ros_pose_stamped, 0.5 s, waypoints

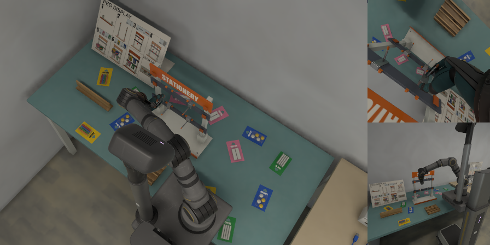R 337 396 1067, 94 -17 -30, -30 0 -95, 13, tips 13 23 105, 13 59 105, 6 37 54. Base. Camera -258 -96 2453, 37 23 -90, 59 -80 4
pose: {position: {x: 0.3371, y: 0.3957, z: 1.0672}, orientation: {x: -0.534, y: 0.603, z: -0.466, w: 0.367}}
gripper: {position: 0.0130}
thumb: {thumb_x: 0.0131, thumb_y: 0.0226, thumb_z: 0.1047}
index: {index_x: 0.0130, index_y: 0.0590, index_z: 0.1053}
middle: {middle_x: 0.0055, middle_y: 0.0373, middle_z: 0.0543}
base: {forward: 0.0000, left: 0.0000, turn_left: 0.000}

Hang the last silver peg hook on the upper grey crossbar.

pose: {position: {x: 0.3649, y: 0.3928, z: 1.0868}, orientation: {x: -0.532, y: 0.608, z: -0.463, w: 0.364}}
gripper: {position: 0.0000}
thumb: {thumb_x: 0.0137, thumb_y: 0.0296, thumb_z: 0.1026}
index: {index_x: 0.0137, index_y: 0.0517, index_z: 0.1044}
middle: {middle_x: 0.0055, middle_y: 0.0373, middle_z: 0.0542}
base: {forward: 0.0001, left: -0.0002, turn_left: 0.000}
